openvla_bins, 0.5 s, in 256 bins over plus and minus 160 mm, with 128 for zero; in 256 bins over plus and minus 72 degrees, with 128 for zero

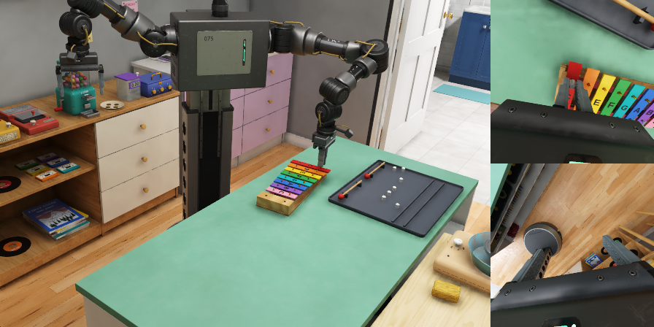R -519 -228 1636, -5 90 44, -95 9 -29, 110. L 289 -4 1944, -5 89 44, -49 36 -79, 13. Base. Camera 1688, 5 -90 -44

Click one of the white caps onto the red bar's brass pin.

128 128 128 128 128 128 255 128 138 133 128 128 128 0 128 128 128
